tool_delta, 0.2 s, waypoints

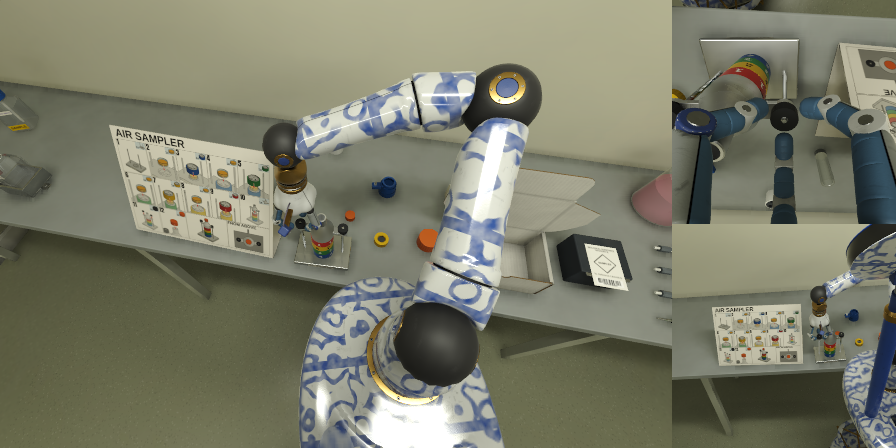R -86 626 367, 0 100 0, -79 0 62, 32, tips 0 -24 146, 21 12 146, -21 12 146. Base. Head -6 60. Camera 782, 0 87 50, 100 0 0

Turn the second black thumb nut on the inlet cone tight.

R500500504499501513487t500507500i493497500m507497500 B500500500 E500499
